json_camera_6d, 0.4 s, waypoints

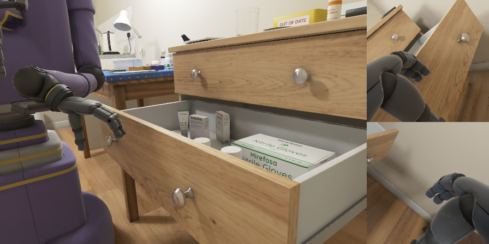R -314 -87 399, 5 97 24, 55 17 -82, 83, tips 17 -11 104, 26 92 107, 7 92 107. L -192 39 549, 38 90 22, -92 33 21, 83, tips 17 11 104, 26 -92 107, 7 -92 107. Camera 279, -6 -97 -24
{"right": {"position": [-0.314, -0.087, 0.399], "rotation": [0.837, -0.175, 0.519, 0.545, 0.174, -0.820], "gripper": 0.083, "thumb": [0.017, -0.011, 0.104], "index": [0.026, 0.092, 0.107], "middle": [0.007, 0.092, 0.107]}, "left": {"position": [-0.192, 0.039, 0.549], "rotation": [-0.116, 0.284, -0.952, -0.918, 0.334, 0.212], "gripper": 0.083, "thumb": [0.017, 0.011, 0.104], "index": [0.026, -0.092, 0.107], "middle": [0.007, -0.092, 0.107]}}

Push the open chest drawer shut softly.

{"right": {"position": [-0.315, -0.087, 0.399], "rotation": [0.836, -0.175, 0.519, 0.545, 0.173, -0.820], "gripper": 0.083, "thumb": [0.017, -0.011, 0.104], "index": [0.026, 0.092, 0.107], "middle": [0.007, 0.092, 0.107]}, "left": {"position": [-0.172, 0.069, 0.545], "rotation": [0.054, 0.249, -0.967, -0.904, 0.423, 0.058], "gripper": 0.083, "thumb": [0.017, 0.011, 0.104], "index": [0.026, -0.092, 0.107], "middle": [0.007, -0.092, 0.107]}}
